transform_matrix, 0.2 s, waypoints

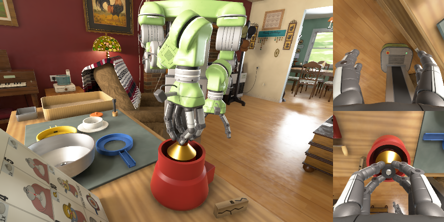R 626 10 179, -1 0 -100, -69 -73 0, 12, tips 18 -15 147, 18 14 147, -18 17 146, -18 -15 147. L 368 123 73, 0 0 -100, 0 -100 0, 126, tips 18 74 147, 18 -74 147, -18 -74 147, -18 74 147. Base. Camera 1036 12 395, -93 -11 -34, -13 99 4
right matrix: 0.725 -0.689 -0.005 0.626 -0.689 -0.725 -0.001 0.010 -0.003 0.004 -1.000 0.179; gripper: 0.012; thumb: 0.018 -0.015 0.147; index: 0.018 0.014 0.147; middle: -0.018 0.017 0.146; ring: -0.018 -0.015 0.147
left matrix: 1.000 0.000 -0.001 0.368 0.000 -1.000 -0.001 0.123 -0.001 0.001 -1.000 0.073; gripper: 0.126; thumb: 0.018 0.074 0.147; index: 0.018 -0.074 0.147; middle: -0.018 -0.074 0.147; ring: -0.018 0.074 0.147
base: 0.000 0.000 0.000

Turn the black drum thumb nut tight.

right matrix: 0.694 -0.720 -0.006 0.626 -0.720 -0.694 -0.001 0.010 -0.003 0.005 -1.000 0.178; gripper: 0.000; thumb: 0.018 -0.001 0.142; index: 0.018 -0.002 0.140; middle: -0.018 -0.002 0.139; ring: -0.018 0.003 0.139
left matrix: 1.000 0.000 -0.001 0.368 0.000 -1.000 0.000 0.124 -0.001 0.000 -1.000 0.073
